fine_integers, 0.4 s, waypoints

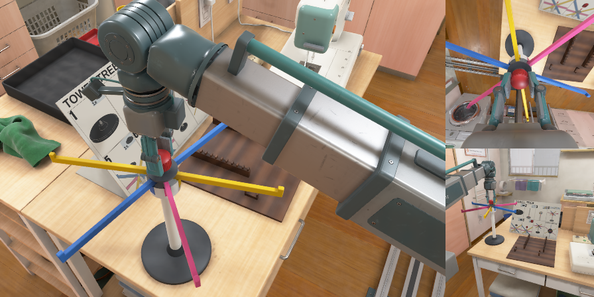R 657 22 325, 0 0 -100, 23 -97 0, 32. Camera 360 331 808, 33 -58 -74, -87 -50 0
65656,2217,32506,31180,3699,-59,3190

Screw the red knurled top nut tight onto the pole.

65657,2214,32484,31291,3452,-81,4506
